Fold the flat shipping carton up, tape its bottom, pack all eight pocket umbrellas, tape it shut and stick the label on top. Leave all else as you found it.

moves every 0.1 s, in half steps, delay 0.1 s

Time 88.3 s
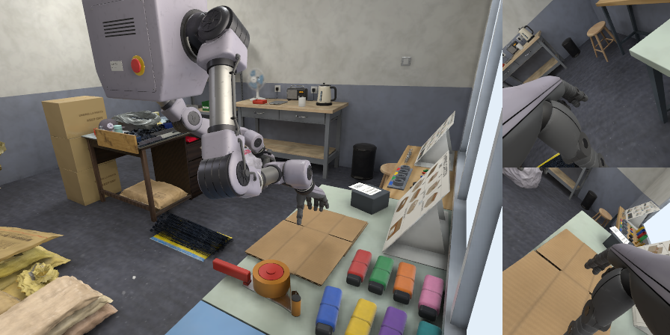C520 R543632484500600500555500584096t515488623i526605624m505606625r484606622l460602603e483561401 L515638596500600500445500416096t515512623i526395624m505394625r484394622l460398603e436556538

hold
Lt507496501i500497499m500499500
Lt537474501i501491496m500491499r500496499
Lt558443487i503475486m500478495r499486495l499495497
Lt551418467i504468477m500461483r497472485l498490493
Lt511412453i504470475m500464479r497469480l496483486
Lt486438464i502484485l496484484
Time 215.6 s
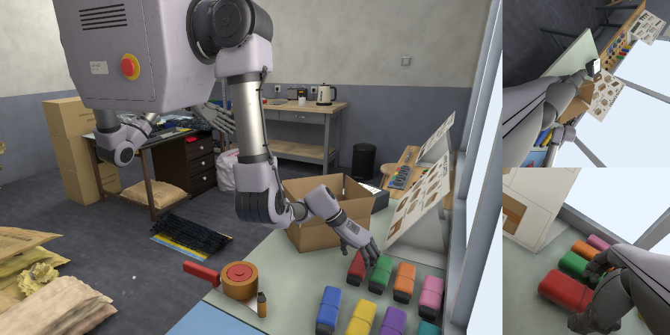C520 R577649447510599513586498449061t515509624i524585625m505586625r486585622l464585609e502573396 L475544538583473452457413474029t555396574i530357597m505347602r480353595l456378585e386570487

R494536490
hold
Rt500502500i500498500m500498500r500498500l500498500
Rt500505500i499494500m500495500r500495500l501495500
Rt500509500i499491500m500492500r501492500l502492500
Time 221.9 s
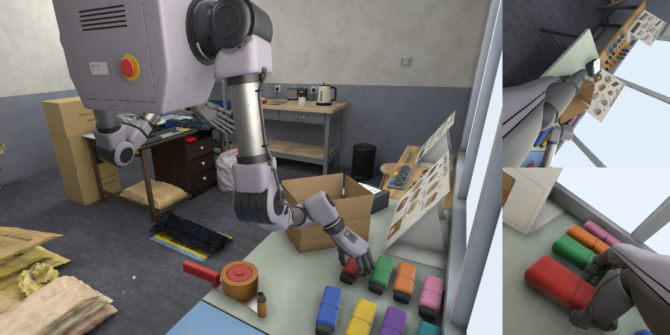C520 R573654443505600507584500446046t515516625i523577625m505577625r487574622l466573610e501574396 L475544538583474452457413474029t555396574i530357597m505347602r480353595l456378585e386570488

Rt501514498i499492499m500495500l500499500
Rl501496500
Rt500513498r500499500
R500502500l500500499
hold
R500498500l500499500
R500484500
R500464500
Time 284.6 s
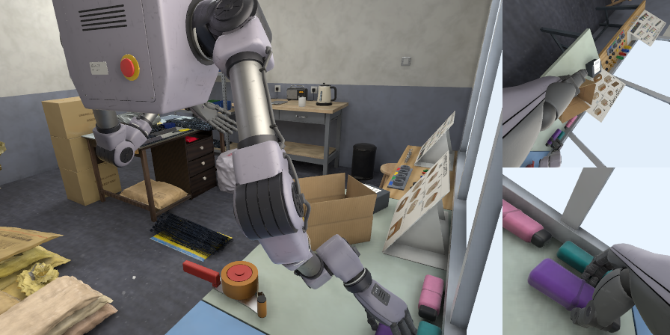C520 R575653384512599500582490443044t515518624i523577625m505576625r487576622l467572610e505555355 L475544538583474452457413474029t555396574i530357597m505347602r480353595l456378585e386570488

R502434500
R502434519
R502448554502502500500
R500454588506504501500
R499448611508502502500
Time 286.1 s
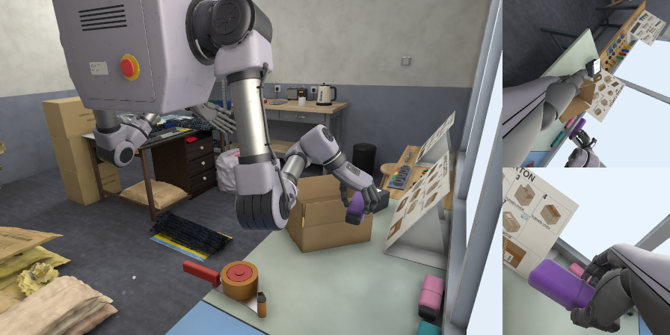C520 R573602449508599507591496458044t515518624i523577625m505576625r487576622l467572610e503572388 L475544538583473452457413474029t555396574i530357597m505347602r480353595l456378585e386570488

R479474614495464521500
R475486613498458524500
R470496610502456527500
R465504605503454530500
R463510596503454531500
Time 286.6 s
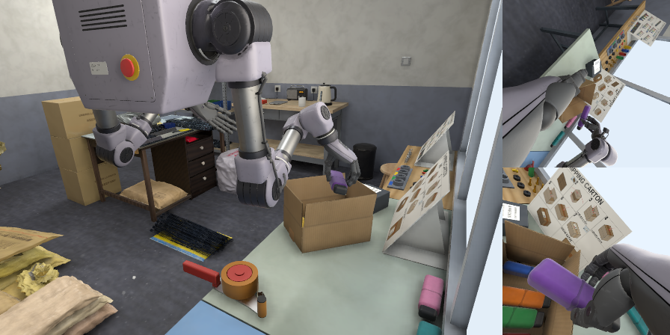C520 R566596480486599503599514492044t515518624i523577625m505576625r487576622l467572610e502574419 L475544538583473452457413474029t555396574i530357597m505347602r480353595l456378585e386570487

R464512582505460530500t501513498r500497499
R473508555505472522500
R489504522504488509500
R497502503
hold
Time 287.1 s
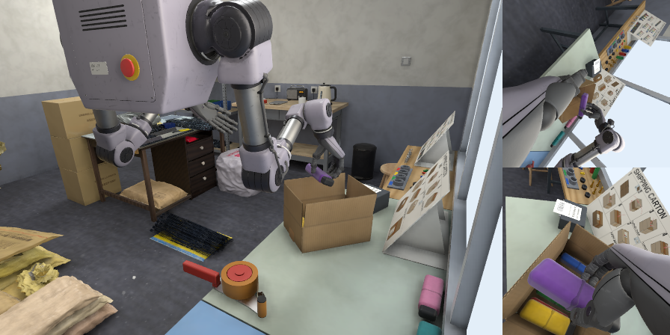C520 R557598498466594498591534522044t515518624i523577625m505576625r487576621l467572610e505571432 L475544538583473452457413474029t555396574i530357597m505347602r480353595l456378585e386570488

hold
R495538495502498500500
R490576491
R487596487500498500500
R488592491502498500500
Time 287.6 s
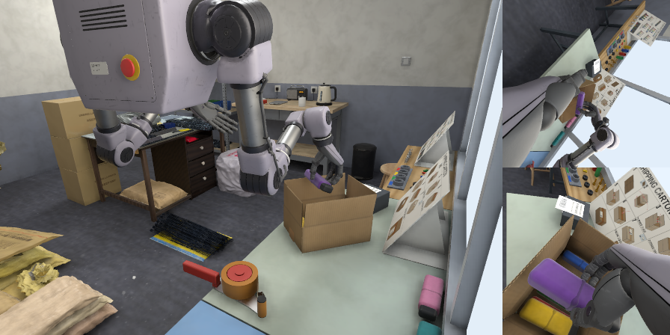C520 R556606497465594499591534523044t515518624i523577625m505576625r487576621l467572610e503572428 L475544538583474452457413474029t555396574i530357597m505347602r480353595l456378585e386570488

R493592494502498500500
R499592498
R500590498
R500582500
R500564500
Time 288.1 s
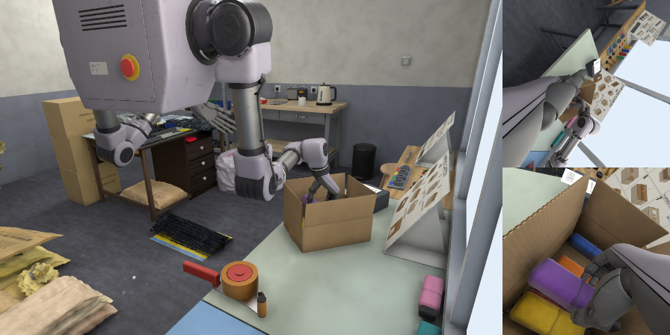C520 R554631495465593499591535524044t515518624i523577625m505576625r487576621l467572610e501573424 L475544538583474452457413474029t555396574i530357597m505347602r480353595l456378585e386570488

R500546500
R502522500
hold
R500500500
hold
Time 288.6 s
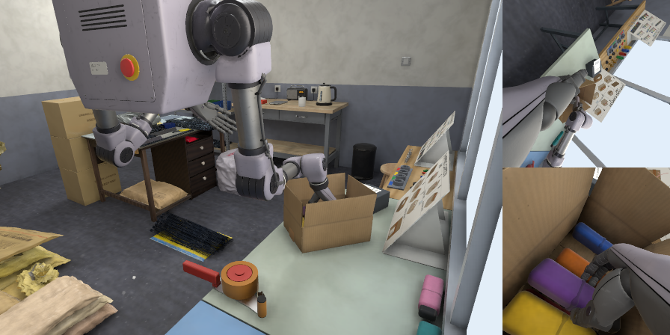C520 R554641495465594499591534524044t515518624i523577625m505576625r487576621l467572610e501573425 L475544538583473452457413474029t555396574i530357597m505347602r480353595l456378585e386570488

Rt500510499i500496500m500496500r500499500
Rt500503500i500499500m500499500
Rt500499500i500501500m500501500r500501500
Rl500501500
Rt500499500i500501500m500501500r500501500l500502500
Ri500501500m500501500r500501500
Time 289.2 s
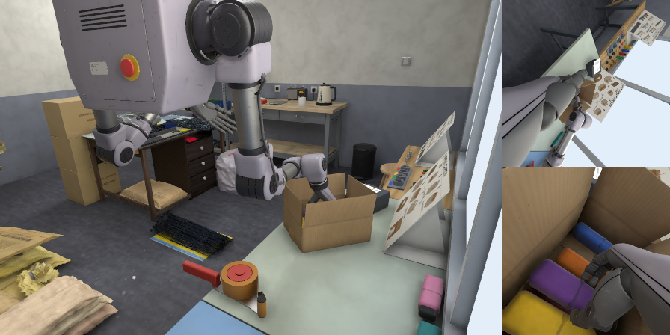C520 R554641496465594499591534524046t515516625i523578625m505577625r487577621l467572610e501573425 L475544538583474452457413474029t555396574i530357597m505347602r480353595l456378585e386570488

Rt500495500i500504500m500504500r500505500l498508500
Rt500494500i501506500m500506500r499506500l498510500
Ri500504500l498509500
hold
hold
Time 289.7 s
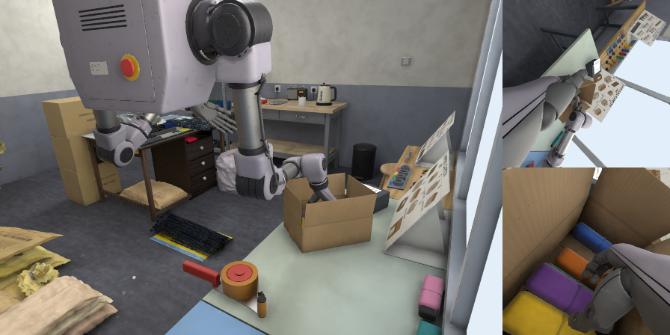C520 R554641496465594499591534524058t515510625i524583625m505583625r486583621l464584610e501573425 L475544538583474452457413474029t555396574i530357597m505347602r480353595l456378585e386570488

hold
R500496500
R500480500
R500460500
R500432500
R500406500
R502392500
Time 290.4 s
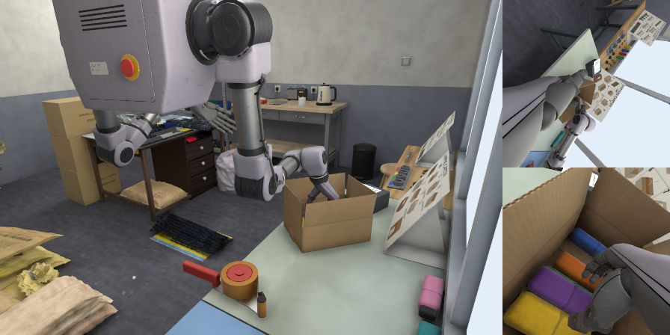C520 R554633495465594499591534524058t515510625i524583625m505584625r486583621l464584610e500574424 L475544538583473452457413474029t555396574i530357597m505347602r480353595l456378585e386570488

R505390503
R511392505
R518398500498500500500
R540436481497508493500
R561476459495520485500
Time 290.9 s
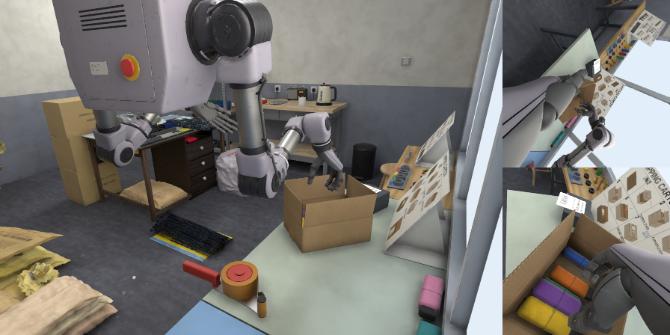C520 R557605496466594499591533524058t515510625i524583625m505584625r486583621l464584610e503573427 L475544538583474452457413474029t555396574i530357597m505347602r480353595l456378585e386570488

R579504436493528478500
R587510426489532475500
R591512419488534473500
R585516417488532471500
R575522417486530470500
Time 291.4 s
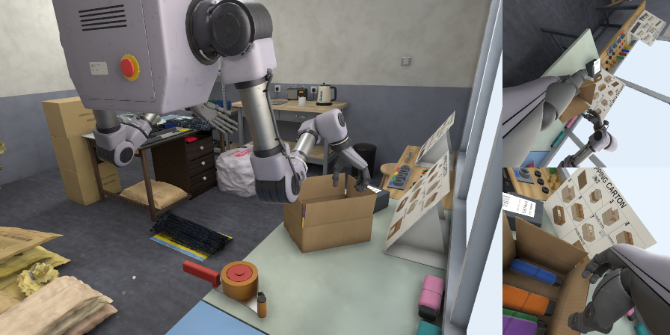C520 R578604479484599499599516498058t515510625i524583625m505584625r486583621l464584610e514572415 L475544538583474452457413474029t555396574i530357597m505347602r480353595l456378585e386570488

R569528416486530472500
R566530413486528474500
R562532410486526474500
R554536410486524474500
R548538409488522474500
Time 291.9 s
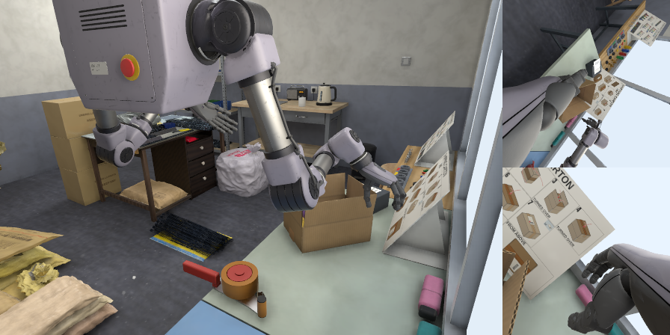C520 R597611456507599487595489472058t515510625i524583625m505584625r486583621l464584610e522570402 L475544538583474452457413474029t555396574i530357597m505347602r480353595l456378585e386570488

R544538408489520475500
R542540407493518476500
R538538410499516479500
R535536412503514480500
R528530424506512485500
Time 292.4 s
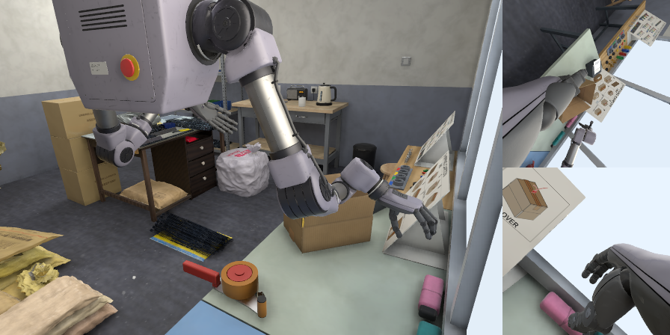C520 R610621431525594477584467457058t515510625i524583625m505584625r486583621l464584610e525567391 L475544538583474452457413474029t555396574i530357597m505347602r480353595l456378585e386570488

R520522443509510490500
R511512470506506493500
hold
hold
hold
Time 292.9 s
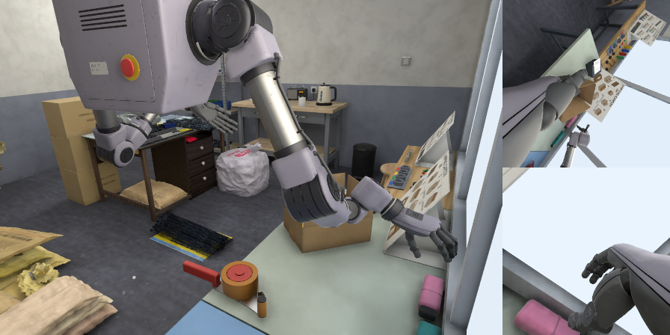C520 R615626418532593479578462450058t515510625i524583625m505584625r486583621l464584610e527565384 L475544538583474452457413474029t555396574i530357597m505347602r480353595l456378585e386570488

R510532486494504490500t500503500i500498500m500498500r500498500
R519564472488506481500i500499500m500499500r500497500l501497500
R516580475488506481500t500507499i500497500m500498499
R512580482491504486500t500502500m500497500l500499500
R508568492t500503500i500497500m500498500l500499500
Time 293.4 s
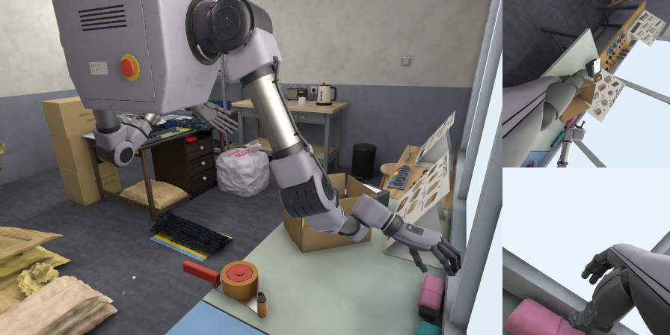C520 R618636414540587472572452450053t515513625i524582625m505582625r486581621l465581610e526568394 L475544538583474452457413474029t555396574i530357597m505347602r480353595l456378585e386570488

R500552498t500498500i500499500
R490526506500500500500t500499500
R478510513t500497500
R474510516t500494501
R472512516t500491501
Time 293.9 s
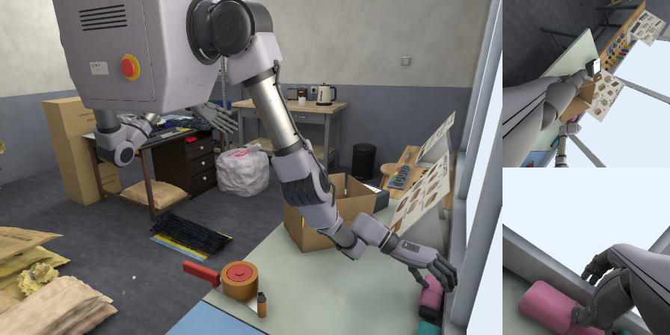C520 R617647414542586470570448450045t515520624i523580625m505580625r486580621l465580610e527569405 L475544538583473452457413474029t555396574i530357597m505347602r480353595l456378585e386570488

R474516516t499488501
R474522516t500485501
R479526511504500507500t500482501
R487526503509500514500t501482501
R498510500512500519500t500499500
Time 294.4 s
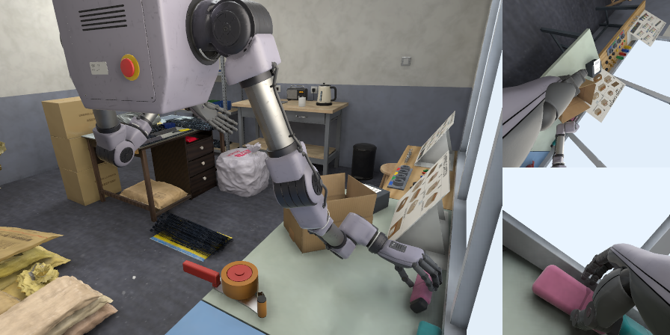C520 R611650418540587472571451449053t515512624i523580625m505580625r486580621l465580610e523570407 L474544538583474452457413474029t555396574i530357597m505347602r480353595l456378585e386570488

R500504500517500525500t500505500
R498504501518500527500t500507500
R500506502520500527500
R500506502520500529500
R500504500518500527500
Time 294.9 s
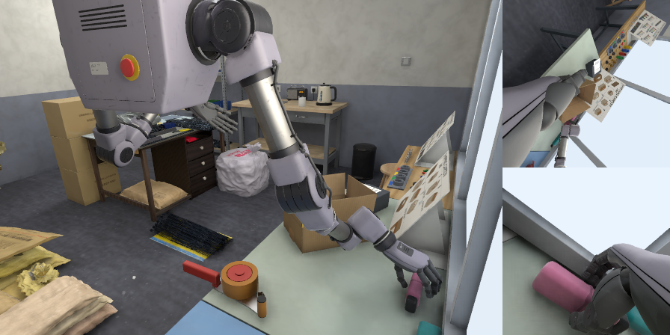C520 R610653419520597486579475444052t515513624i523580625m505580625r486580621l465580610e525569399 L475544538583474452457413474029t555396574i530357597m505347602r480353595l456378585e386570488

R500504500512500517500
hold
hold
hold
Rt500502500i500498500m500498500r500499500
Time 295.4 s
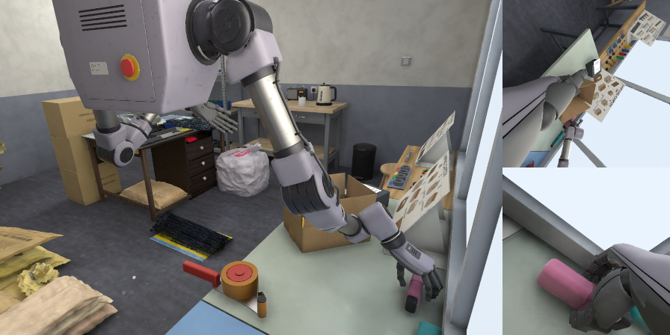C520 R609654419508600495581491442052t515513624i523580625m505580625r486580621l465580610e527567395 L475544538583474452457413474029t555396574i530357597m505347602r480353595l456378585e386570488

R500500500t500505500i500495500m500495500r500495500l501497500
Rt500508500i499492500m500492500r501492500l501494500
Rt500510500i499490500m500490500r501490500l502491500
Rt500511500i499489500m500489500r501489500l502491499
Rt500510500i499490500m500490500r501490500l502491499
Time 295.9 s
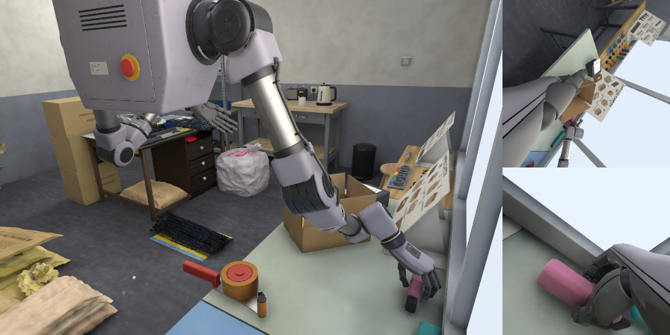C520 R609654419508600495581491442033t515522624i523570625m505571625r487571621l467573610e527567395 L475544538583473452457413474029t555396574i530357597m505347602r480353595l456378585e386570488

Rt500497500i500498500m500495500r500495500l501496500
Rt501504499i500499499m500500499r500499500l501495500
Rt501510498i500497499m500500499r500499500l501496500
Rt501516497i500495499
Rm500498499l500499500
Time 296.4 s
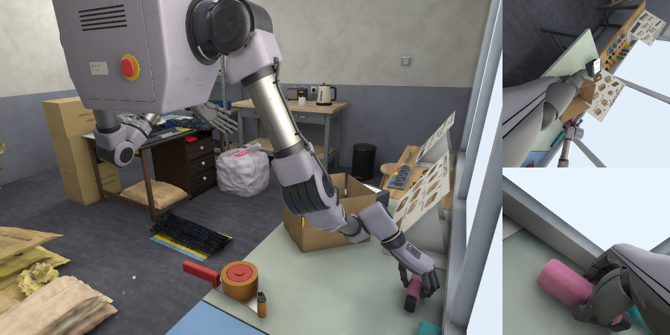C520 R609654419508600495581491442029t515523625i522566625m505567625r488566622l468566609e527567395 L475544538583473452457413474029t555396574i530357597m505347602r480353595l456378585e386570488

Rt501515496i499493498m500496499r500498499
hold
hold
R500502500500500500500t500514497
Rr500499500
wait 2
R500498500
R500484500
R500464500
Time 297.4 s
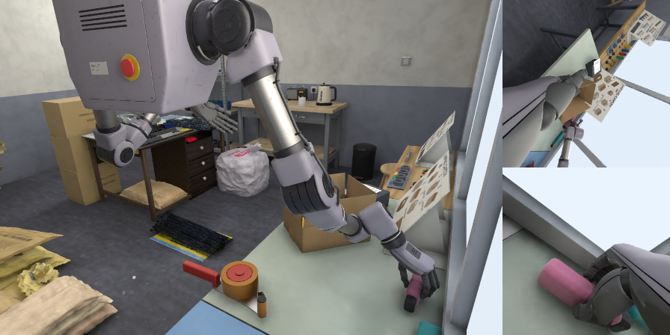C520 R609654419507600495581491442028t515524624i522566625m505566625r487567622l468566610e527567395 L475544538583474452457413474029t555396574i530357597m505347602r480353595l456378585e386570488

R502442500
R501430504500498500500
R497430532498484501500
R491436564494468501500
R486428587491458496500
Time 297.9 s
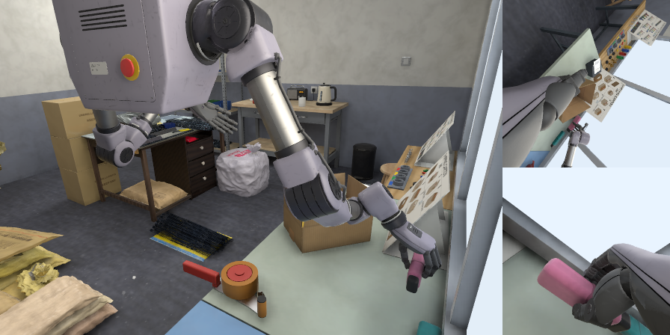C520 R609638424508600494585490449027t515524624i522566625m505566625r487567622l468566610e528565386 L475544538583473452457413474029t555396574i530357597m505347602r480353595l456378585e386570488

R483416597492454492500
R481404596492456490500
R480400592493462488500
R480402586497472487500
R481410582500478490500
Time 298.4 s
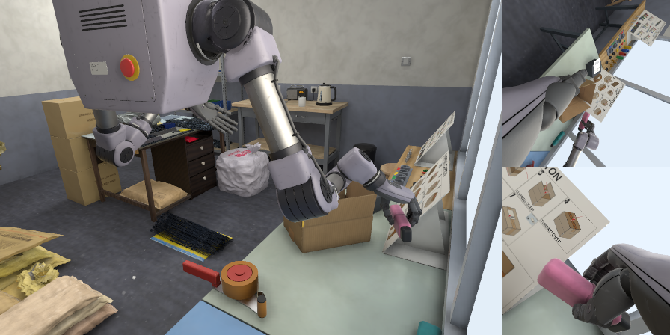C520 R604614448519598491597479485028t515524624i522566625m505566625r487567622l468566610e524567388 L475544538583473452457413474029t555396574i530357597m505347602r480353595l456378585e386570488

R482424578503486495500
R481442574504492501500
R474464574504494507500
R469480579505494514500
R459496587505492522500
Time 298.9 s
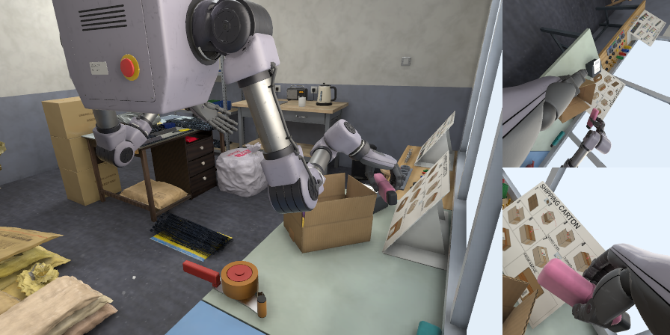C520 R598599469520598496598480494028t515524624i522566625m505566625r487567622l468566610e520571402 L475544538583473452457413474029t555396574i530357597m505347602r480353595l456378585e386570488

R449506593504486528500r500498499
R435510600501478529500
R429510600499472531500
R430508588498470526500
R439502574499472520500
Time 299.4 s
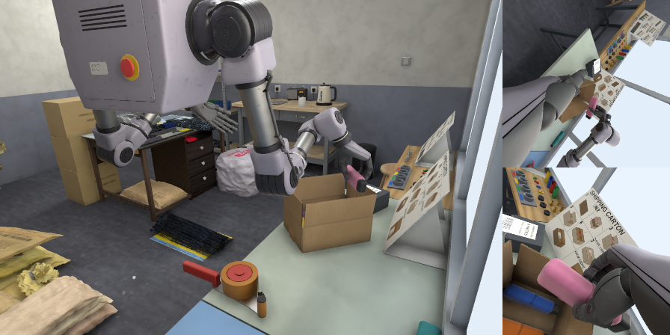C520 R582601494496600499599505512027t515524624i522566625m505566625r488566621l468566610e513571426 L475544538583473452457413474029t555396574i530357597m505347602r480353595l456378585e386570487

R463500543499482512500
R489500514
hold
hold
R505542505505498489500
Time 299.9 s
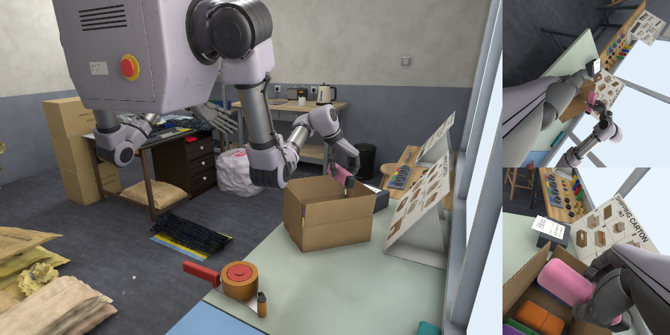C520 R575601502489599497597512522027t515524624i522566625m505566625r488566621l468566610e510570434 L475544538583473452457413474029t555396574i530357597m505347602r480353595l456378585e386570488

R508588510507494479500
R504612507506494477500
R505610505505496481500
R503612503505498489500
R502608500
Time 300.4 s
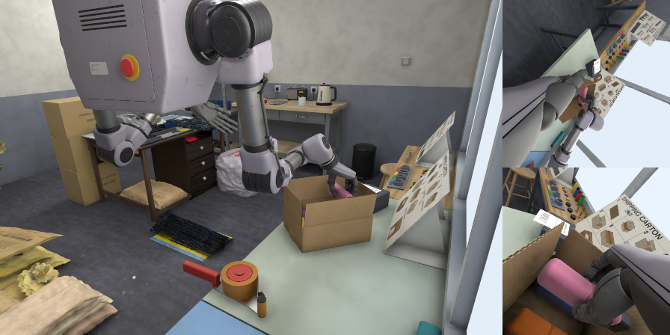C520 R577624504504600500596496526027t515524624i522566625m505566625r488566621l468566610e505572430 L475544538583474452457413474029t555396574i530357597m505347602r480353595l456378585e386570488

R500604500
R500590500500500498500
R500570500
R500544500
R493538494
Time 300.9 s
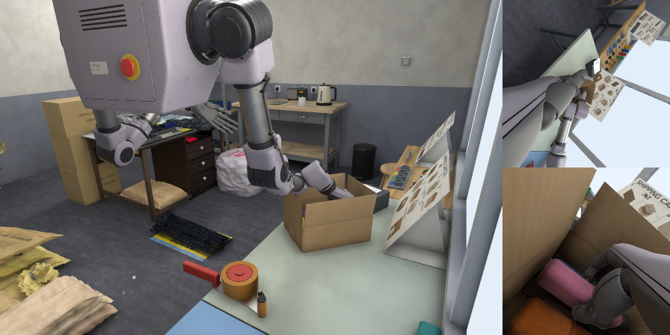C520 R579645505506600502596493526027t515520625i522562623m505563624r488565621l468565609e508570434 L475544538583473452457413474029t555396574i530357597m505347602r480353595l456378585e386570488

hold
hold
Rt501515498m500501501l500499500
Rt500505499i500499500m500500501
Rt500499500i500501500m500501500l500501500
Rr500501500
